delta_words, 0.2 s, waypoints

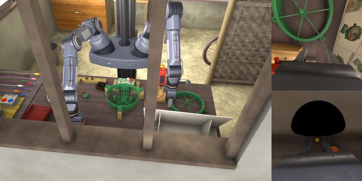R -319 1036 771, -1 97 -26, -100 0 5, 40. L 215 992 981, 0 100 0, -10 0 -99, 65. Base. Camera 1085, 1 68 73, 100 -1 0

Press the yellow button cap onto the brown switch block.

R down 22 near 1 L right 0 B500500500
